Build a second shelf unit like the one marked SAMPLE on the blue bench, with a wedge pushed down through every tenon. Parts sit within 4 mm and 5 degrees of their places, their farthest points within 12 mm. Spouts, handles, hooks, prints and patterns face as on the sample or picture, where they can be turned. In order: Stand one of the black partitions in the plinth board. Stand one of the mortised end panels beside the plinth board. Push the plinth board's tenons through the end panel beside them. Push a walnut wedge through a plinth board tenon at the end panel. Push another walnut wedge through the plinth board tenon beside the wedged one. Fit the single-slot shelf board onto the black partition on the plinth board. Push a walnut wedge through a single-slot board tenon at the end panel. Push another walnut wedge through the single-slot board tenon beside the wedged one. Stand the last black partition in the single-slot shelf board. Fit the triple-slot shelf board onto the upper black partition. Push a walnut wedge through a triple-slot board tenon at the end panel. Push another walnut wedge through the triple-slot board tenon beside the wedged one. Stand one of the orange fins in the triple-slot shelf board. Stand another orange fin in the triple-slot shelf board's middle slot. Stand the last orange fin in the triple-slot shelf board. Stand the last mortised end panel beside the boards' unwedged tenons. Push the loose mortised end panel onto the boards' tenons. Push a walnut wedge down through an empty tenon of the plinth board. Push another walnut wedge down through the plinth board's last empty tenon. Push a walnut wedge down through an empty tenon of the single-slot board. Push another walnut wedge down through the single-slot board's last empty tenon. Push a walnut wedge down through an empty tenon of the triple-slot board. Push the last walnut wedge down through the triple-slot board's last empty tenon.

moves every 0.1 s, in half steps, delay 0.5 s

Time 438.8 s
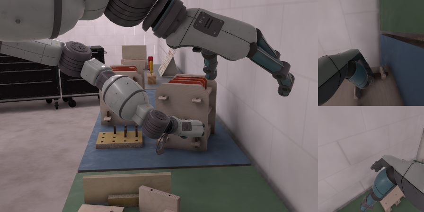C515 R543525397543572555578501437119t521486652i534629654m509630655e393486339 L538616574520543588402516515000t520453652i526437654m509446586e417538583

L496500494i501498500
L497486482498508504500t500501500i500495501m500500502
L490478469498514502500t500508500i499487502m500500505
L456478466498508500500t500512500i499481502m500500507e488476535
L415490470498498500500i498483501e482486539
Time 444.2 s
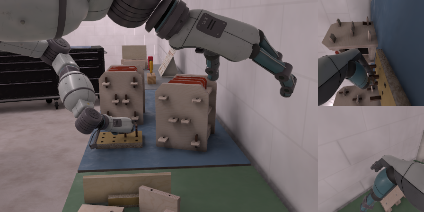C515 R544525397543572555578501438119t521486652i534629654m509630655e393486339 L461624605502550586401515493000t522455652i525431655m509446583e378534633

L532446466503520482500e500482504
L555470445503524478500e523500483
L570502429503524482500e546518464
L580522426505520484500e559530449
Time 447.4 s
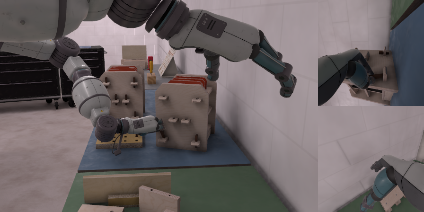C515 R544525397543572555578501438119t521486652i534629654m509630655e393486339 L500615586546537581414543529000t522455652i525431655m509444579e393535620

L510514501503500516500
L506514502
L502508504
L500500504
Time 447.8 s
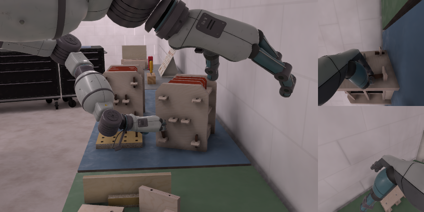C515 R544525397543572555578501438119t521486652i534629654m509630655e393486339 L503614585539540583409527531000t521455652i525431655m509444579e396530619

Lt507485495i503519493
hold
hold
hold
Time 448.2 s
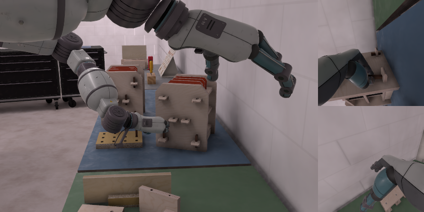C515 R543525397543572555578501437119t521486652i534629654m509630655e393486339 L505615584535541584406515531000t519454652i524431655m509444579e398529617

hold
L500500504i503518493
L498500504t505489497i502513495
L498500504t502496499i501505499
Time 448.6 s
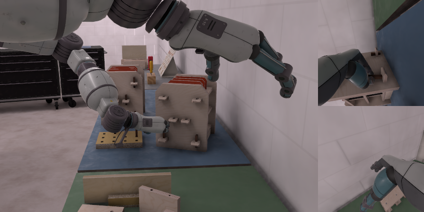C515 R544525397543572555578501438119t521486652i534629654m509630655e393486339 L505615584534542584406515531000t520454652i524431655m509444579e398528617

Lt499500500i500499500
L500500502t500501500
hold
Lt501501500i500500499
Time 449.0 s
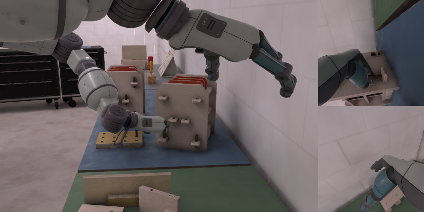C515 R544525397543572555578501438119t521486652i534629654m509630655e393486339 L505615584535541584406515531000t520454652i524431655m509444579e398528618

Lt500503500i499498500
Lt500504500i499496500
hold
Lt500501500
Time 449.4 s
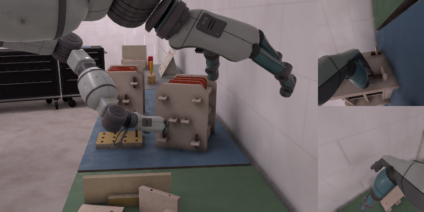C515 R544525397543572555578501438119t521486652i534629654m509630655e393486339 L504615585535541584406515531000t519456652i524429656m509444579e398528618

Lt500498500
L498496500500506500500
L496494500498512502500e491482516
L494492500498514502500
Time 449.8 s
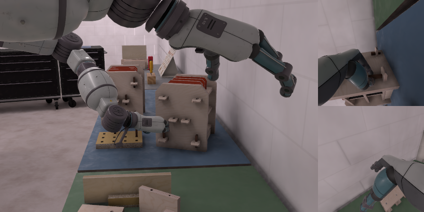C515 R544525397543572555578501438119t521486652i534629654m509630655e393486339 L504615585535541584406515531003t519459652i524426655m509444578e397528618

L494492498498516502500t501500500i500499500m500501503
L494492498498516502500t501501501m500500505
L496490500496516502500t501502501m500501510
L496486500496516500500
L494484498498514500500t501501500m500499505
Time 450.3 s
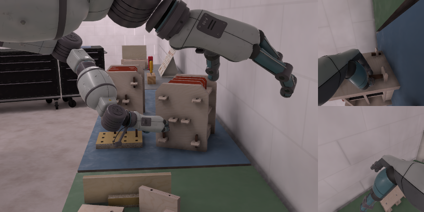C515 R544525397543572555578501438119t521486652i534629654m509630655e393486339 L504614585538542583407515535003t520458652i524425655m509444578e397527620

L494482500500506500500m500500503
L496484500500496502500t501498500i501503500m500500504
L500490502500492500500t501495500i501506500
L500494502500492500500t500495500i500507500
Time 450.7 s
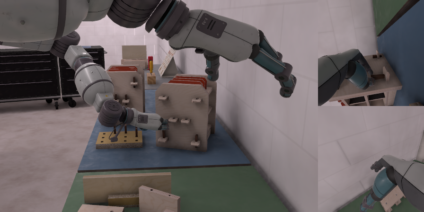C515 R544525397543572555578501438119t521486652i534629654m509630655e393486339 L504612584546543578412514544004t520459653i524424655m509445584e393523624

L500498504500494500500t500495500i500507500
L500498502500494500500t500496500i501507499
L502500502500494500500t500496500i501505499
L500500500500494500500t500496500e508498492
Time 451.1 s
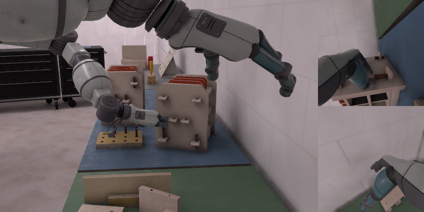C515 R544525397543572555578501438119t521486652i534629654m509630655e393486339 L503609584549544575414515548004t521459653i524424655m509445591e390521627

L502500500t500499500e508496494
L502500500500498500500t500494498i501507498m500500499
L500502502500498500500t500497499i500505499m500501496
Lt500497499
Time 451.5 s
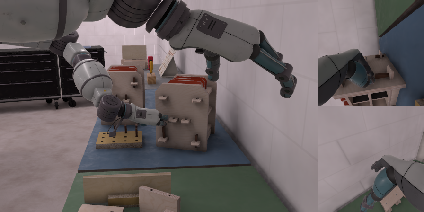C515 R544525397543572555578501438119t521486652i534629654m509630655e393486339 L503608584546544577411515544000t522453653i525433656m509445593e391521626

Lm500500496
Li501504499m500500497
Lm500500497
Lt501496499m500500498
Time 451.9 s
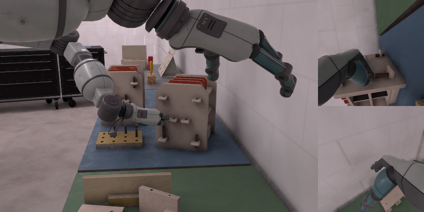C515 R544525397543572555578501437119t521486652i534629654m509630655e393486339 L503608585544544578410515542000t522451653i525435655m509445592e392521625

Lt500496499i500503499
Lm500500501
Lt500496499i500502499
Lt500497499i500499500m500500503
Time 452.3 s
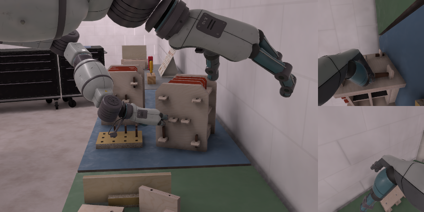C515 R544525397543572555578501438119t521486652i534629654m509630655e393486339 L503608585543544579410515541000t521452653i525435655m509446587e392521625

Lm500500503
L500502500m500500504
L500508502
L502514504
L502518504m500500501
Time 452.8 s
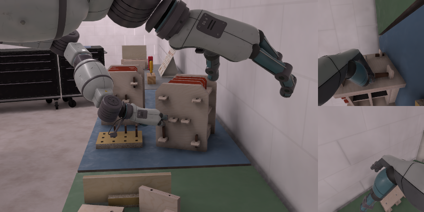C515 R544525397543572555578501438119t521486652i534629654m509630655e393486339 L503608585543544579410515541000t521453654i525437655m509446586e392521625

L502520504500498500500
L500526506500496502500t500497499
L500532508500496502500
L501538510500496502500
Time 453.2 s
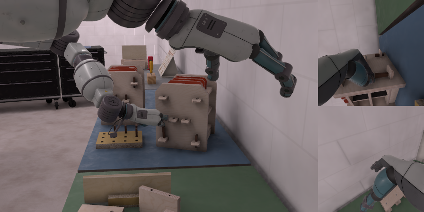C515 R544525397543572555578501438119t521486652i534629654m509630655e393486339 L503609585543544579410515541000t521453654i525437655m509446591e392522625

L502542508500494502500e511516487
L504540508500494502500
L503540510500494502500t500497499
L503538510500494504500
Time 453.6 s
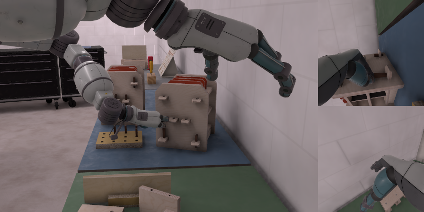C515 R543525397543572555578501437119t521486652i534629654m509630655e393486339 L503610585543544579410515540000t521453654i525436655m509446591e393523624

L502534506
L500532508m500500499
L500532508t500496499
hold
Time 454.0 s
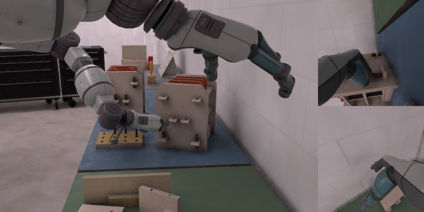C515 R543525397543572555578501438119t521486652i534629654m509630655e393486339 L503615585541543580409516538000t521453654i525436655m509446591e395526622

Li501500500
hold
hold
hold
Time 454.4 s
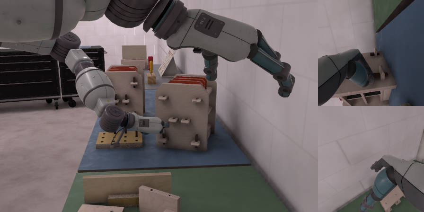C515 R543525397543572555578501438119t521486652i534629654m509630655e393486339 L503617585539543582408516535000t521453653i525436655m509446591e396528620

hold
hold
hold
hold
hold
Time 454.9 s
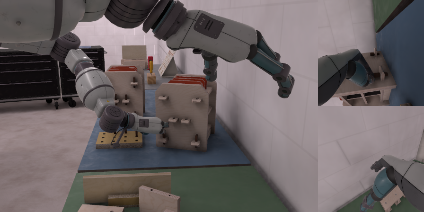C515 R543525397543572555578501438119t521486652i534629654m509630655e393486339 L503617585539543582408516535000t521452653i525435655m509446591e396528620

hold
hold
hold
hold
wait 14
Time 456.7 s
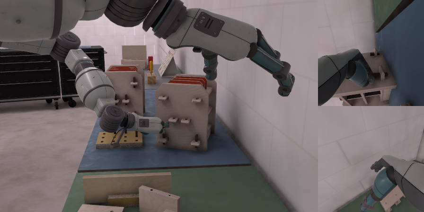C515 R543525397543572555578501438119t521486652i534629654m509630655e393486339 L503617585539543582408516535000t521452653i525436655m509446591e396528620

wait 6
L500512502
L496496496500498504500t500498499
L489482481500496502500t500501500i500496501m500500501e504486498
L474474469498492502500t500507500i499489501m500500502e508486492
L439478473498484502500t500510500i497483502e498494500
L408494493496476502500i498487500e483510511
L399508525496470502500e473516521
L411508552496466502500t501501500e469512526
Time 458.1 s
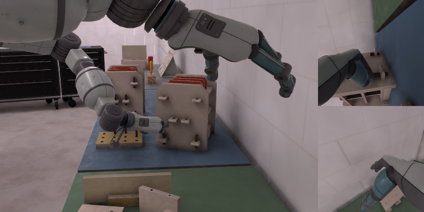C515 R544525397543572555578501438119t521486652i534629654m509630655e393486339 L502616585537544582407515534000t521452653i526436655m509446591e395528621

L432510577496466502500i500498499e467506528
L451510590496468502500e464502532
L469506591496472502500e467498528
L482508575498480502500e473498521
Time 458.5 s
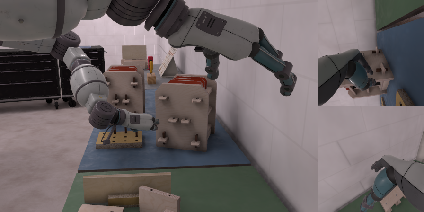C515 R543524397543572555578501437119t521486652i534629654m509630655e393486339 L489612581528546584404515523006t521462653i524424657m509446592e395526622

L491512550498488500500t500499500e485502511
L495522526e496508502
L498522508500498502500i500501500
hold
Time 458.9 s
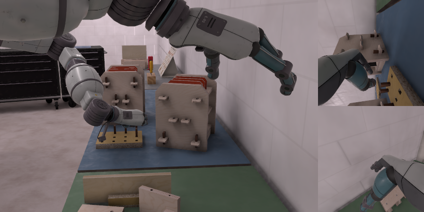C515 R544524397543572555578501438119t521486652i534629654m509630655e393486339 L476613597509549587401515501008t521462653i524422655m509446593e387527628

hold
hold
L498504500
hold
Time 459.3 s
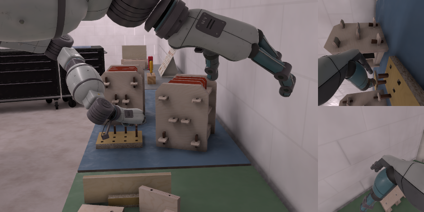C515 R544525397543572555578501437119t521486652i534629654m509630655e393486339 L473616606502550586401515494007t521462653i524422655m509446593e384527631

hold
L500506502
hold
L498504500
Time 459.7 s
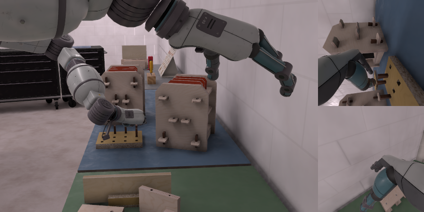C515 R544525397543572555578501438119t521486652i534629654m509630655e393486339 L474615606502550587401515493007t521461653i524422655m509446593e384528631

hold
hold
hold
L500524500
L500542500
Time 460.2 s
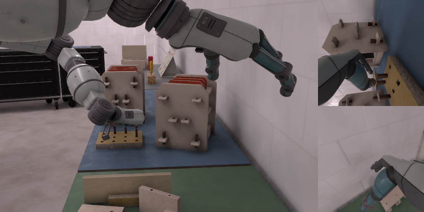C515 R544525397543572555578501438119t521486652i534629654m509630655e393486339 L474616606501550587401514493007t521461653i524422655m509446593e384528631

L500548500500498500500
L500534502
L500520500
hold
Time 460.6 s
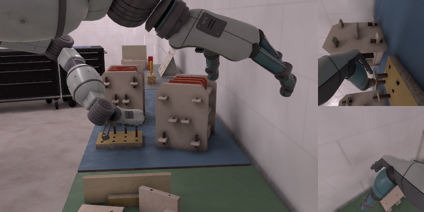C515 R544525397543572555578501438119t521486652i534629654m509630655e393486339 L474616606502550586401515493007t521461653i524422655m509446593e384528631

L498502500
Lt500499500i500502500
Lt500495500i500506500
hold
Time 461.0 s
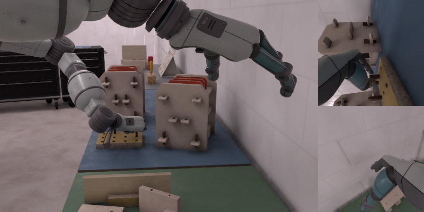C515 R544525397543572555578501438119t521486652i534629654m509630655e393486339 L474624606501550587401515492007t521461653i524422655m509446593e385532629

Lt500495500i501506500
Lt500496500i501506500
Lt500496500i501506500
Lt500497499i500504498
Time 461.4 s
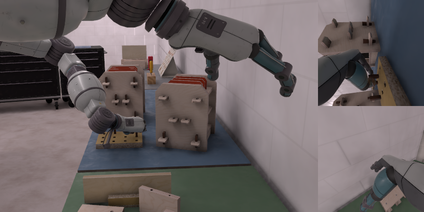C515 R544525397543572555578501438119t521486652i534629654m509630655e393486339 L474624606501550586401515492004t522460653i524425655m509446593e385533628

Lt501492497i501508496m500500497
Lt501488496i502511495m500501496
hold
Lm500500496
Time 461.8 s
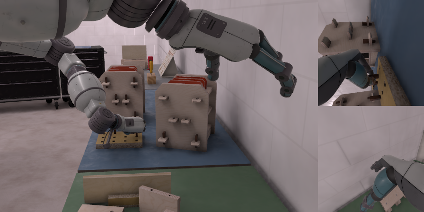C515 R544525397543572555578501438119t521486652i534629654m509630655e393486339 L474624606501550586401515492000t522456654i524429656m509446593e385533628

Lm500500496
Lm500500496
Lm500500496
hold
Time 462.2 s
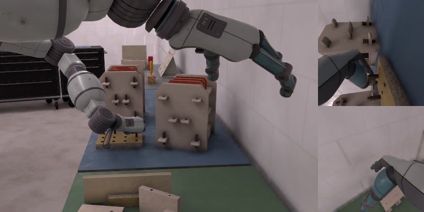C515 R544525397543572555578501438119t521486652i534629654m509630655e393486339 L474625606501550586401515492000t521455653i524431655m509446589e385533628

Lm500500496
L500498500
hold
Lt502489497m500498498
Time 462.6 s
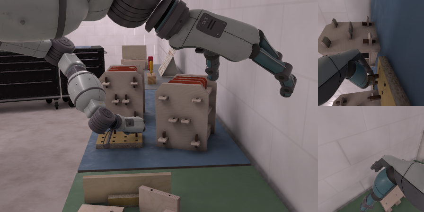C515 R544525397543572555578501438119t521486652i534629654m509630655e393486339 L474625606501550586401515492000t521455653i525431655m509447585e385533628

hold
hold
L500478500t502486495i502515495e500484504
L500454498t502485495e497472510
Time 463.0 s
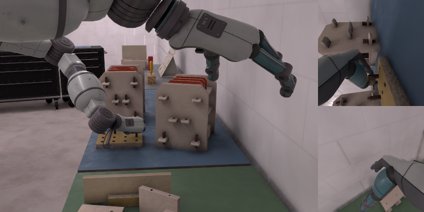C515 R544525397543572555578501438119t521486652i534629654m509630655e393486339 L474624606501550586401515492000t521455653i525431655m509446580e385533628

L502436496t502484495i503516495e493464516
L501438488500502498500i503516494e493470514
L510442460502508494500e506480502
L522448429503514488500e523488487
L537462410503516488500e540500470
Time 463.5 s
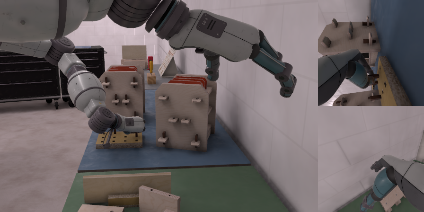C515 R544525397543572555578501437119t521486652i534629654m509630655e393486339 L473623606501550587401514493000t522455653i524431655m509444579e385532629

L553464409503514488500e550502457
L565466411503510490500e555502449
L567472413502510492500e557502443
L568476415500510494500e555504441
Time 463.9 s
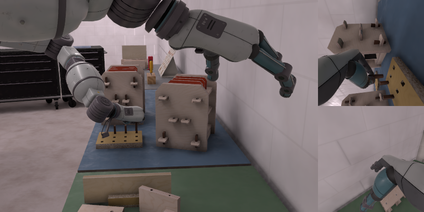C515 R544525397543572555578501438119t521486652i534629654m509630655e393486339 L474610603504550587402517495000t521455653i525431655m509444579e384526631

L572474418500510492500e553502439
L574472420500508492500e551500437
L576476422500508492500e551500435
L580476426500510492500e547498436
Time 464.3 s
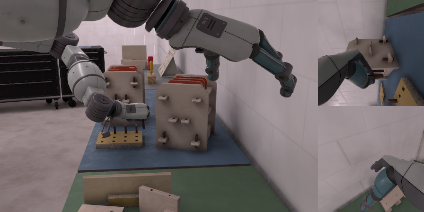C515 R544525397543572555578501437119t521486652i534629654m509630655e393486339 L484602585516548586403525505000t521455653i525431655m509444579e393526623

L585474436502512492500e539496442
L588468466503516488500e524490465
L584470504501518486500e508486492
L557480557501518486500t503484494e484484533
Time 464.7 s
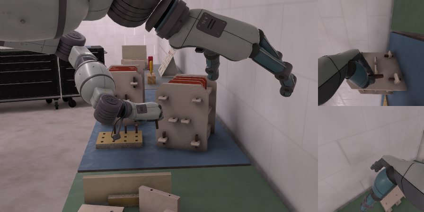C515 R544525397543572555578501437119t521486652i534629654m509630655e393486339 L499597568524546585405529511000t521455653i525431655m509444579e404526611

L531486592501516488500e465482562
L509494601501512490500e456484568
L500502584500508494500e461490556
L499504558e474496537
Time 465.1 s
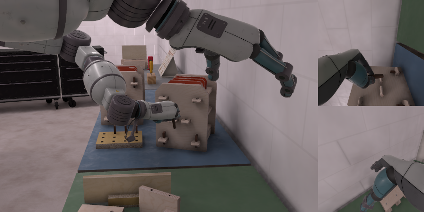C515 R544525397543572555578501437119t521486652i534629654m509630655e393486339 L517592555533543584408535518000t521455653i525431655m509444579e413525599

L502506536e485498521
L503504516500502500500
hold
hold
